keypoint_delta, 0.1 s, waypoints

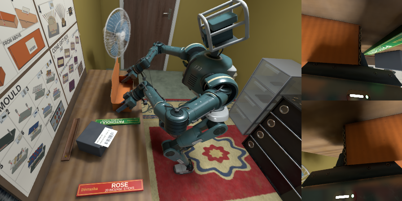R -134 609 940, -70 71 2, 5 8 -100, 27. L -118 609 632, -70 71 -11, 6 -10 -99, 27. Base. Camera 634, 7 64 77, 99 -11 0

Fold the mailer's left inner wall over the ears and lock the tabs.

R500513501500500501500501501 L500514500499498499500499499 B500500500
